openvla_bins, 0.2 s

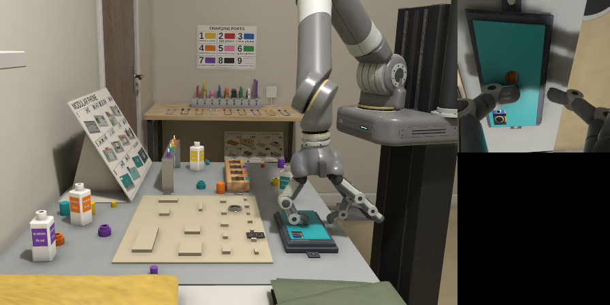R 198 154 1016, 7 97 22, 100 -8 2, 38, tips 0 -32 158, 30 125 157, 0 29 160, -30 124 157. Camera 407, 2 -97 -23

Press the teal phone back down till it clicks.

128 128 128 128 128 128 64 128 128 128 128 128 128 128 128 128 128 128 128
